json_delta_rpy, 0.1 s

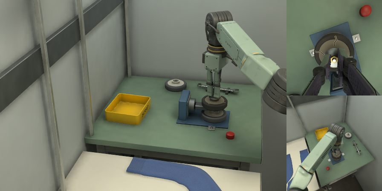R 683 -113 112, 0 0 -100, 42 91 0, 12. Camera 726 1209 766, 14 -88 -45, -99 -14 -3

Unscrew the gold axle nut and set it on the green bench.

{"arm": {"position": {"x": 0.1, "y": 0.0, "z": -0.3}, "rotation": {"roll": 0.0, "pitch": 0.1, "yaw": 6.5}, "grip": 0.00}}
